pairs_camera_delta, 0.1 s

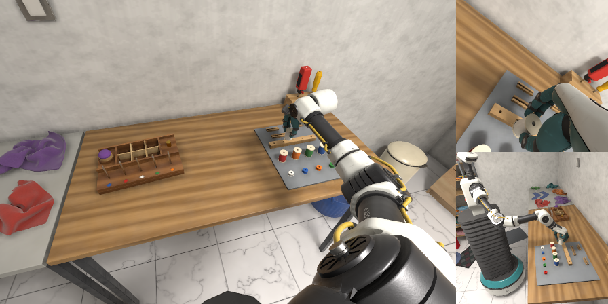R 246 -81 873, -2 71 70, -20 -69 70, 24, tips 15 26 124, 24 65 125, 7 66 125, -10 42 56, -22 42 51. Base. Head -37 43. Camera 1452, 2 -71 -70

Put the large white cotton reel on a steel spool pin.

position x=-12 y=+0 z=-5 rotation rx=-0.1 ry=-0.7 rz=-0.7 grip=-15 thumb thumb_x=+1 thumb_y=+12 thumb_z=-3 index index_x=-1 index_y=-6 index_z=-2 middle middle_x=+0 middle_y=-6 middle_z=-2 ring ring_x=+0 ring_y=+0 ring_z=+0 little little_x=+1 little_y=-1 little_z=+1 | base forward=+0 left=+0 turn_left=+0.0 | head pan=+0.1 tilt=+0.0
